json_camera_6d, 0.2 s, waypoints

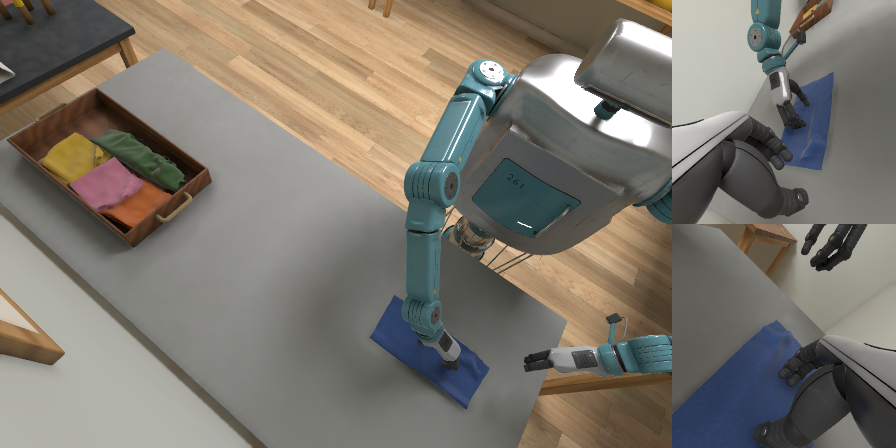R 260 336 965, -12 47 87, 79 58 -21, 60, tips 15 9 125, 21 84 125, 4 84 125. L 488 334 876, -20 47 86, 98 3 21, 36, tips 15 -21 124, 21 -72 126, 4 -72 125. Base. Camera 1792, 12 -47 -87
{"right": {"position": [0.260, 0.336, 0.965], "rotation": [0.601, -0.665, 0.442, 0.791, 0.576, -0.208], "gripper": 0.060, "thumb": [0.015, 0.009, 0.125], "index": [0.021, 0.084, 0.125], "middle": [0.004, 0.084, 0.125]}, "left": {"position": [0.488, 0.334, 0.876], "rotation": [-0.073, -0.883, 0.463, 0.976, 0.032, 0.213], "gripper": 0.036, "thumb": [0.015, -0.021, 0.124], "index": [0.021, -0.072, 0.126], "middle": [0.004, -0.072, 0.125]}, "base": [0.000, 0.000, 0.000]}

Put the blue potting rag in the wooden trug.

{"right": {"position": [0.259, 0.336, 0.966], "rotation": [0.601, -0.665, 0.443, 0.790, 0.576, -0.208], "gripper": 0.060, "thumb": [0.015, 0.010, 0.124], "index": [0.021, 0.085, 0.125], "middle": [0.004, 0.084, 0.125]}, "left": {"position": [0.488, 0.334, 0.876], "rotation": [-0.072, -0.883, 0.463, 0.976, 0.032, 0.213], "gripper": 0.037, "thumb": [0.015, -0.021, 0.124], "index": [0.021, -0.072, 0.126], "middle": [0.004, -0.072, 0.126]}, "base": [0.000, 0.000, 0.000]}
